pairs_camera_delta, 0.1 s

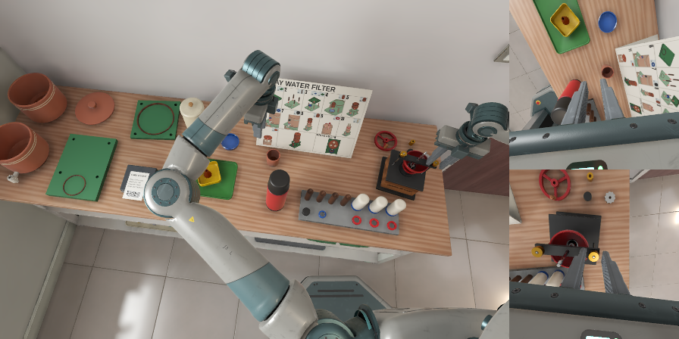R 597 -22 1041, 0 40 92, 92 35 -16, 30. L 15 -121 955, 0 40 92, 33 -87 38, 25. Base. Camera 1827, 0 -40 -92

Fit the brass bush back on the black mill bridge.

R: position x=+1 y=-13 z=-15 rotation rx=-0.1 ry=-0.2 rz=-0.5 | L: rotation rx=+0.0 ry=-0.1 rz=+0.0 | base forward=+0 left=+0 turn_left=+0.0
